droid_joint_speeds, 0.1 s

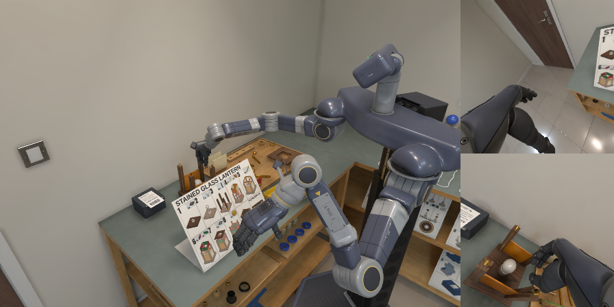R joints 57 79 -81 72 38 -89 80, 566 -491 204, -1 -4 -100, 36 -93 3, 16, tips 15 32 124, 24 62 126, 7 62 125, -10 41 63, -22 40 57. L joints 28 69 -32 98 36 -115 25, 535 210 362, 0 0 -100, -100 0 0, 96, tips 15 12 123, 21 -106 124, 4 -106 125, -13 -107 122, -28 -104 102. Torso joints 579. Base. Camera 732 759 963, -20 -84 -49, -96 26 -4

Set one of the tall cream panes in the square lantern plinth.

[0.69, -0.08, 0.05, 0.06, 0.11, 0.48, -0.69, 0.83, 0.000, 0.000, 0.000, 0.000, 0.000, 0.000, 0.000, 0.000, 0.000, 0.000, 0.000, 0.000, 0.000, 0.000, 0.000, 0.00, -0.01, -0.01, 0.00, -0.01, 0.02, -0.01, 0.00, 0.000, 0.000, 0.000, 0.000, 0.000, 0.000, 0.000, 0.000, 0.000, 0.000, 0.000, 0.000, 0.000, 0.000, 0.000, 0.004, 0.000, 0.000, 0.00]
